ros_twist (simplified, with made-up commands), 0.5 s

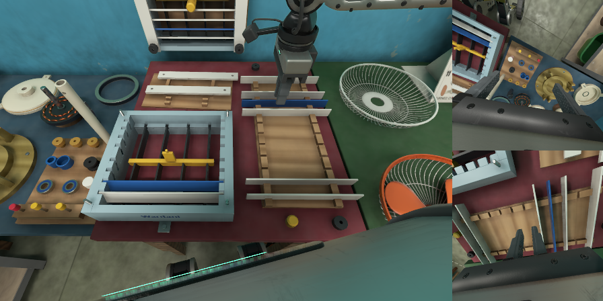R 436 -225 107, -6 1 -100, 97 -23 -6, 18. L 340 350 276, 0 0 -100, 0 100 0, 110. Base. Head -13 57. Camera 108 -16 440, 52 -12 -84, -23 -97 0

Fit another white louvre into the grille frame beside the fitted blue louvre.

right_twist: {linear: {x: 0.029, y: -0.075, z: -0.070}, angular: {x: -0.02, y: -0.09, z: 0.00}}
right_gripper: {position: 0.018}
left_twist: {linear: {x: 0.000, y: 0.000, z: 0.000}, angular: {x: 0.00, y: 0.00, z: 0.00}}
left_gripper: {position: 0.110}
cmd_vel: {linear: {x: 0.000, y: 0.000}, angular: {z: 0.000}}
head: {pan: 0.00, tilt: 0.00}
